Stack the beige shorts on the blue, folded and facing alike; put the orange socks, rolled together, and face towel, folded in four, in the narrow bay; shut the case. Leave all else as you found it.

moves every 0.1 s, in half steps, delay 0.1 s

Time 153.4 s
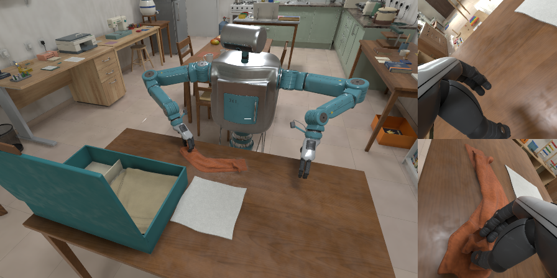C538 R469696488500600500561500421027t515526624i521567625m504568625e418632566 L595677421500600500534500594064t515493624i521414625m504414626e664619484

R498496507t500493500i500507500m500506500
R498498510t500498500i500502500m500502500
R498498510t500493500i500507500m500507500
R498498510t500498500i500502500m500502500
R498498507t500493500i500507500m500506500
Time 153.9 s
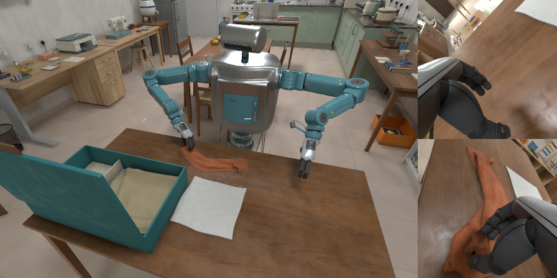C538 R469695490500600500561500421042t515519624i521575625m504576625e417632568 L595677421500600500534500594064t515493624i521414625m504414626e664619484

R500500506t500492500i500507500m500507500
R500502503
R499504501
R499508501
R500508500
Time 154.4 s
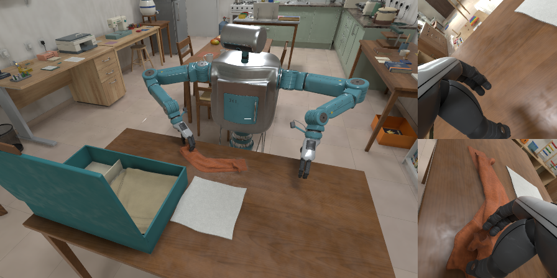C538 R469695491500600500561500421057t514511624i521583625m504583625e417631569 L595677421500600500534500594064t515493624i521414625m504414626e664619484

R500506500
hold
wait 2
R501502499
R501506499499500499500
R501510499496500496500
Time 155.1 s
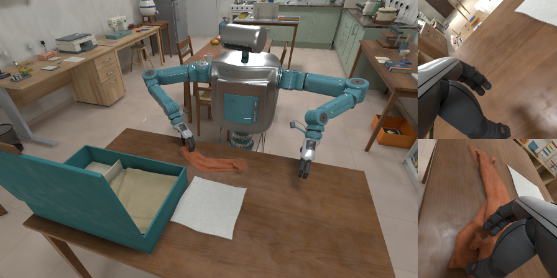C538 R469696491500600500561500421057t514511624i521583625m504583625e417632569 L595677421500600500534500594064t515493624i521414625m504414626e664619484

R500510497496500496500
R500510497494500497500
R503510497494500497500
R501510499
R499500501501500501500
